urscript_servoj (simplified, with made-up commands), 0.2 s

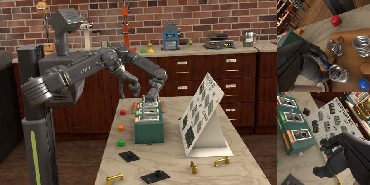R joints 68 96 -44 125 106 -71 1, 391 -332 1053, 0 0 -100, 85 52 0, 41, tips 13 12 105, 20 66 106, 5 66 105, -8 34 55, -18 32 50. L joints 96 46 -120 81 137 -75 -112, 472 226 822, 0 0 -100, 65 76 0, 25, tips 12 -21 105, 20 -58 105, 5 -58 105, -8 -34 55, -18 -33 49. Torso joints 648. Base. Camera 486 -1825 1448, -3 97 -25, 100 2 -5
right: servoj([1.1902, 1.6785, -0.7752, 2.1849, 1.8449, -1.2329, 0.0178])
right: rq_move(124)
right: set_thumb([0.013, 0.012, 0.105])
right: set_index([0.020, 0.066, 0.106])
right: set_middle([0.005, 0.066, 0.105])
right: set_ring([-0.008, 0.034, 0.055])
right: set_little([-0.018, 0.032, 0.050])
left: servoj([1.6777, 0.7951, -2.1029, 1.4181, 2.3950, -1.3019, -1.9465])
left: rq_move(176)
left: set_thumb([0.012, -0.021, 0.105])
left: set_index([0.020, -0.058, 0.105])
left: set_middle([0.005, -0.058, 0.105])
left: set_ring([-0.008, -0.034, 0.055])
left: set_little([-0.018, -0.033, 0.049])
set_torso([0.648])
set_base([0.000, 0.000, 0.0000])

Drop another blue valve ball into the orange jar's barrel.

right: rq_move(123)
right: set_thumb([0.013, 0.012, 0.104])
right: set_index([0.020, 0.067, 0.106])
right: set_little([-0.018, 0.032, 0.049])
left: servoj([1.6779, 0.7943, -2.1030, 1.4196, 2.3943, -1.3000, -1.9449])
left: rq_move(189)
left: set_thumb([0.012, -0.025, 0.105])
left: set_index([0.020, -0.055, 0.105])
left: set_middle([0.005, -0.055, 0.105])
left: set_little([-0.017, -0.033, 0.050])
set_base([0.000, 0.000, -0.0001])
